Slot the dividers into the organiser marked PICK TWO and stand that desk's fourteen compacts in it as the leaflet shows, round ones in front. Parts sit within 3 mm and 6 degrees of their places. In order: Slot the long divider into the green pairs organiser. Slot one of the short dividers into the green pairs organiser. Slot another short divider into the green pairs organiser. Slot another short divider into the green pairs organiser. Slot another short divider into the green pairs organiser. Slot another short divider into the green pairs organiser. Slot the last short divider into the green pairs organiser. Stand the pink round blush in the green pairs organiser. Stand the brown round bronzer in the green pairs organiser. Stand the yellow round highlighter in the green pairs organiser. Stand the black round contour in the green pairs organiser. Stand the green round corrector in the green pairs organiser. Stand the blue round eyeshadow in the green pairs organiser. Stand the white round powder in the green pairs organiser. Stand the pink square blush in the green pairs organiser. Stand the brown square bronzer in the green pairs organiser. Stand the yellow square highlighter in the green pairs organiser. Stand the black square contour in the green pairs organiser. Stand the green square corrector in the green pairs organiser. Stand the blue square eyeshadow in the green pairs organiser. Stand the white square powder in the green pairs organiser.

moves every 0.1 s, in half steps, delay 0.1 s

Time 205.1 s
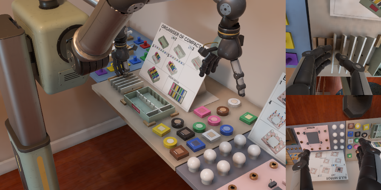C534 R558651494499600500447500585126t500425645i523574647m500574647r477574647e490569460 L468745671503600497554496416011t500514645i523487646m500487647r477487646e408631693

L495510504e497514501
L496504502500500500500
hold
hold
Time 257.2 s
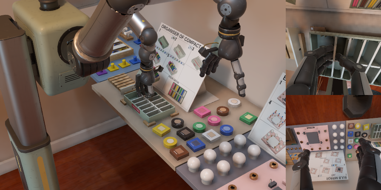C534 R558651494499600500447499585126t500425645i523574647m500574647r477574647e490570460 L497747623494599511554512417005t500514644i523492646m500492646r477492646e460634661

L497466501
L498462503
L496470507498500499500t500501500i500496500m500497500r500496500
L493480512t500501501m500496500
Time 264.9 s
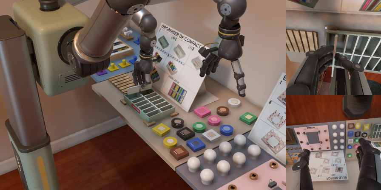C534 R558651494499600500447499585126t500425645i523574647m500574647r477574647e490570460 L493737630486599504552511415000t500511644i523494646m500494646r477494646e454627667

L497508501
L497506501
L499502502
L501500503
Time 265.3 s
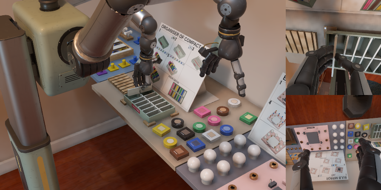C534 R558651494499600500447499585126t500425645i523574647m500574647r477574647e490570460 L493739630486599504552511415000t500511644i523494646m500494646r477494646e455628667

hold
L502500504
Lt500477487m500514493
L497498501
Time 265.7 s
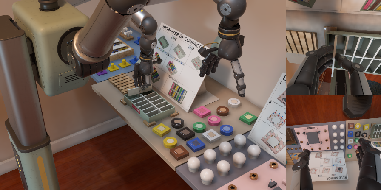C534 R558651494499600500447499585126t500425645i523574647m500574647r477574647e490570460 L493739630486599504552511415000t500511644i523494646m500494646r477495646e455628667

hold
hold
hold
hold
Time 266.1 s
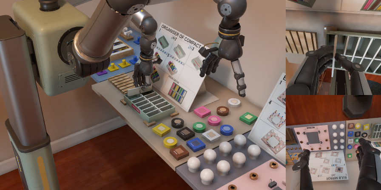C534 R558651494499600500447499585126t500425645i523574647m500574647r477574647e490570460 L493739630486599504552511415000t500511644i523494646m500494646r477495646e455628667

hold
hold
L500500500502500497500
L498502499505500496500
L498502499506500494500
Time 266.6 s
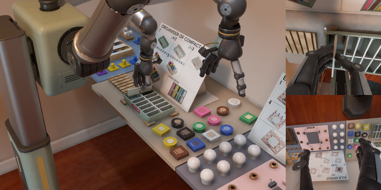C534 R558651494499600500447499585126t500425645i523574647m500574647r477574647e490570460 L493739630487599504552511415000t500511644i523494646m500494646r477495646e455628667

L497502501504500493500
L497504501505500492500
L497506501505500492500
L497508501504500493500
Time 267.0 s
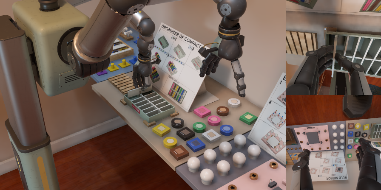C534 R558651494499600500447499585126t500425645i523574647m500574647r477574647e490570460 L493740630491599508553512416000t500511644i523494646m500494646r477495646e455628667

L497510501503500495500
L498510499
L498510499
L497510501
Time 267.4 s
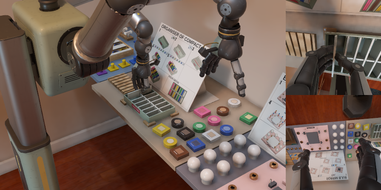C534 R558651494499600500447499585126t500425645i523574647m500574647r477574647e490570460 L493742629495599511553512416000t500511644i523494646m500494646r477495646e455629667

L497510501
L497510501
L497510501
L497510501
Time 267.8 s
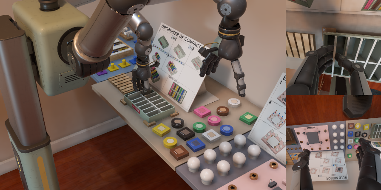C534 R558651494499600500447499585126t500425645i523574647m500574647r477574647e490570460 L493744629495599511553512416000t500511644i523494646m500494646r477495646e455631667

L497508501
L497506501
L499506502
L499506502
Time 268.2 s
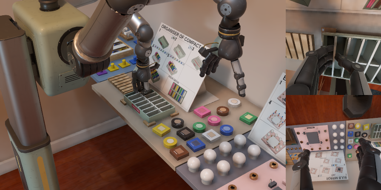C534 R558651494499600500447499585126t500425645i523574647m500574647r477574647e490570460 L492746629495599511553512416000t500511644i523494646m500494646r477495646e456632666

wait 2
Lt500479489i500512494m500513493r500512494
Lt500490496i500506498m500506498r500505498
Lt500501500i500500501m500500501r500500501
Li500499500m500499500r500499500
hold
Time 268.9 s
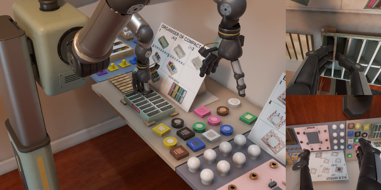C534 R558651494499600500447499585126t500425645i523574647m500574647r477574647e490570460 L492747629495599511553512416002t500513644i523493647m500493647r477493647e456633666

Lt500500499i500499499m500499499r500499499
Lt500501499i500498499m500498499r500498499
Lt500502500m500498500r500498500
Lt500502500r500497500
L497498501t500501500
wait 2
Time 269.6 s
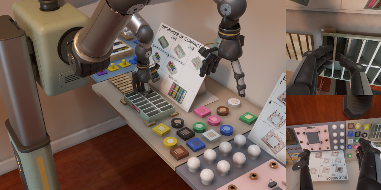C534 R558651494499600500447499585126t500425645i523574647m500574647r477574647e490570460 L493747629495599511553512416006t500515644i523491646m500491646r477491646e456633666

Rt500502501i500499500m500499500r500499500
Rt500519507i500488505m500488505r500488505 Lr500498501
Rt500553511i500466510m500466510r500466510
Rt500583501i500451509m500451509r500451509
Rt500601477i500453505m500453505r500453505
Rt500576473i500463500m500463500r500463500 Lr500497501
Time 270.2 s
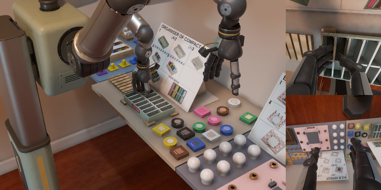C534 R558651494499600500447499585065t500464656i523547656m500547656r477547656e490570460 L493747629495599511553512416006t500515644i523491646m500491646r477491646e456633666

Rt500546476
Rt500518488m500490499
Rt500508494i500462482m500448482r500462482
Rt500501493i500436423m500417423r500435421
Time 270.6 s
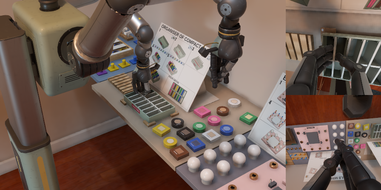C534 R558651494499600500447499585000t500520643i523511656m500531658r477511656e490570460 L493747629495599511553512416006t500515644i523491646m500491646r477491646e456633666

Rt500493493i500467377m500443374r500468374
Rt500492489i500514387m500475366r500521383 Lr500497502
Rt500497488i500538434m500482368
Rt500501492m500489370
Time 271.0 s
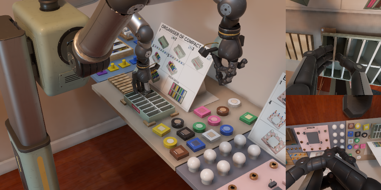C534 R558651494499600500447499585000t500500645i523460546m500507652r477459544e490570460 L493747629495599511553512416006t500515644i523491646m500491646r477491646e456633666

Rt500506493m500496373
Rt500510493m500500375 L497500501
Rt500493499i500531478m500476391r500531480
Rt500484498m500464437
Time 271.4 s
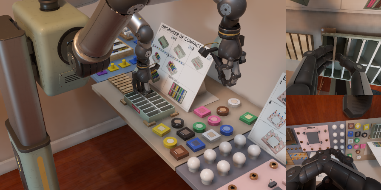C534 R558651494499600500447499585000t500486640i523460543m500494646r477460540e490570460 L493747629495599511553512416006t500515644i523491646m500491646r477491647e456633666

Rt500483499m500490488 Lr500498500
Rt500488500m500510502
Rm500513506
Rt500498501m500513507
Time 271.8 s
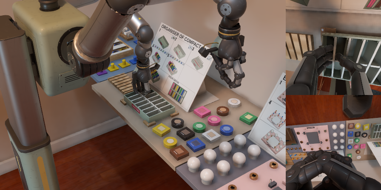C534 R558651494499600500447499585000t500466638i523461543m500482634r477460540e490570460 L493747629495599511553512416006t500515644i523491646m500491646r477491646e456633666

Rm500512504
Rm500513504
Rt500499501m500513504
Rt500499501m500513503
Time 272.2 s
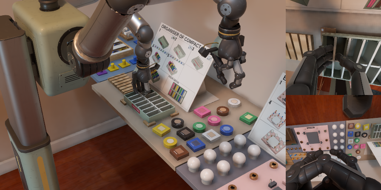C534 R558651494499600500447499585018t500464639i523461543m500500642r477460540e490570460 L493747629495599511553512416006t500515644i523491646m500491646r477491646e456633666

Rt500500501m500512503
Rt500500501m500512502
Rm500513502
Rm500512501
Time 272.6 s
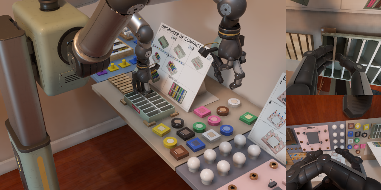C534 R558651494499600500447499585033t500463640i523461543m500514646r477460540e490570460 L493747629495599511553512416006t500515644i523491646m500491646r477491646e456633666

Rm500513501
R494496501m500513500 Lt500501501
R492496502m500513500
Rm500512499
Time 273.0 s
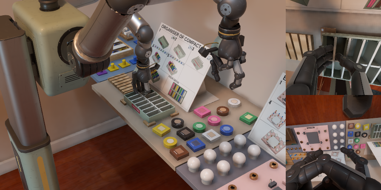C534 R558651494499600500447499585048t500463640i523461543m500529647r477460540e490570460 L493747629495599511553512416006t500515644i523491646m500491646r477491646e456633666

hold
hold
Rm500502500
R498500499
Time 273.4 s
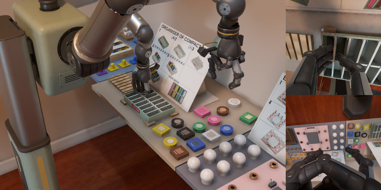C534 R558651494499600500447499585059t500463640i523461543m500540646r477460540e489570460 L493747629495599511553512416007t500515644i523491646m500491646r477491646e456633666

R500502493501504498500
R501508487504508498500
R501514479506510499500 Lt500500499
R503522473508514498500
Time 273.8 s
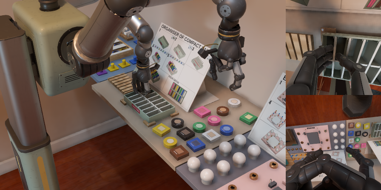C534 R558652493500600501449499586060t500463640i523461543m500541647r477460540e489571458 L493747629495599511553512416007t500515644i523491646m500491646r477491646e456633666

R506528468509518496500
R506536468509518496500
R507546469511520497500
R507556474513522498500 Lt500500501r500499501
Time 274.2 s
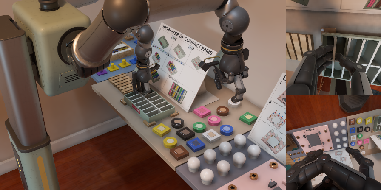C534 R560659486502600508460494591060t500463640i523461543m500541647r477460540e489578450 L493747629495599511553512416006t500514643i523491646m500491646r477491646e456633666

R507566478514524500500
R506574487514524500500e510576454
R506584499516526501500e515584457
R507592516517524503500e522592464 Lr500499500
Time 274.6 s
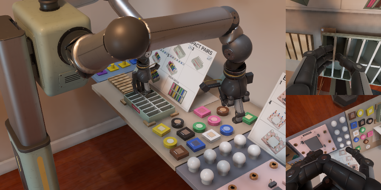C534 R562673482504598518476483596060t500463640i523461543m500541647r477460540e489592439 L493747629495599511553512416006t500514644i523491646m500491646r477491647e456633666

R508598533516520505500e531598472
R506600551516516505500e537602483
R503598568515514507500e543600496
R494598586514512508500e546604505
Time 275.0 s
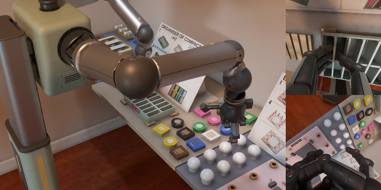C534 R564694488504595530492471595060t500463640i523461543m500541647r477460540e495613433 L493747629495599511553512416006t500514644i523491646m500491646r477491646e456633666

R486588598511508512500e552592518
R482578612510506514500
R479570617506504513500
R478558623503498511500e570572558 Lr500499500
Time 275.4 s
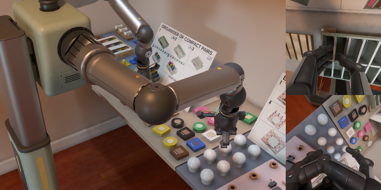C534 R562714509498592538502462592060t500463640i523461543m500541647r477460540e506633437 L493747629495599511553512416006t500514644i523491646m500491646r477491646e456633666

R477546624497496508500e573550572 Lt500499500
R477536632495492504500e577532584
R476528622493492500500e573520588 Lt500498500
R480518608489492495500e562510586 Lr500500501
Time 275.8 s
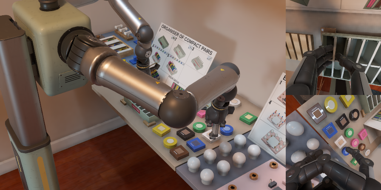C534 R557726536490592537502463593060t500463640i523461543m500541647r477460540e521644451 L493747629495599511553512416006t500514644i523491646m500491646r477491646e456633666

R481510594486490492500e557494587 Lr500500501
R485504585486490489500e551484588
R493498576485492486500e545474590 Lt500499499r500499500
R500494561485492483500e539466588
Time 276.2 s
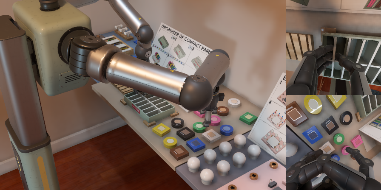C534 R554729557493596528494472596060t500463640i523461543m500541647r477460540e533643470 L493747629495599511553512416005t500513645i523491646m500491646r477491647e456633666

R504488550484492481500e530458580
R510484541485494479500e524456574
R514482535486496477500e518456570 Le500500500
R517480525488496478500e511458561
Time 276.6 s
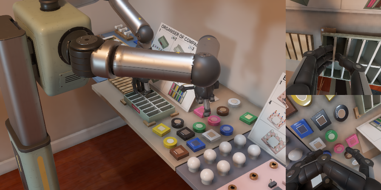C534 R556727568505599516485485598060t500463640i523461543m500541647r477460540e540635487 L493747629495599511553512416005t500513644i523491646m500491646r477491646e456633666

R519478519488496481500e507458554 Lt500498500
R519480514490498482500e503458552
R517480511492500483500e501466540
R515480510493500484500e499470535
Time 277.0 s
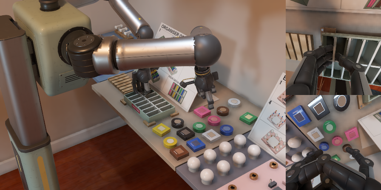C534 R561724572519598508481495598060t500463640i523461543m500541647r477460540e541625498 L493747629495599511553512416004t500512644i523491646m500491646r477491646e456633666

R511484505494500487500e499480528
R508488503495498492500e499486521 Lt500499499
R503494502498498496500
hold
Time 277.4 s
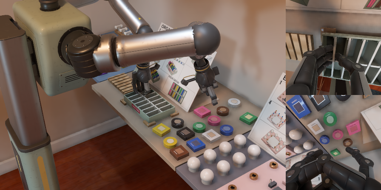C534 R564720574528596504481501598060t500463640i523461543m500541647r477460540e541620504 L493747629495599511553512416004t500512644i523491646m500491646r477491646e456633666

R497498501
hold
hold
R506512506501510494500t500501500 L497482501
R514528511505520484500 L495464504
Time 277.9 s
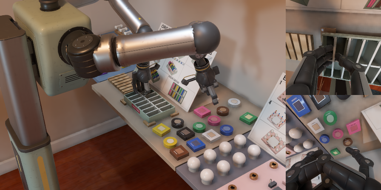C534 R565720574529596504481501598060t500463640i523461543m500541647r477460540e541620504 L492747629494599511553512416004t500512644i523491646m500491646r477491646e456633666

R527552521509532475500 L488446511499500497500
R536568529511542467500 L476438520t500500501i500497500m500497500r500498500
R531562526510538469500 L459442536497500498500t500502501r500497500
R522542518508526476500 L443454549494500499500r500497500
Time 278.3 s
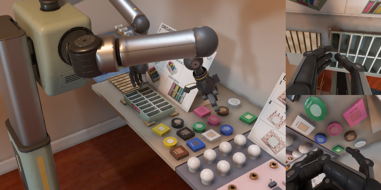C534 R572733579547588500507496600059t500464640i523461543m500541647r477460540e542628514 L489735632496599510553511416005t500512644i523490646m500490646r477490646e451626670

R511522509504516486500 L433460558494500499500t500502501i500498501m500498501
R504510505503508492500 L429460562495500497500
R500502500502504497500 L429462562495500497500e397474549
R500500500 L431464561494500499500t500501500
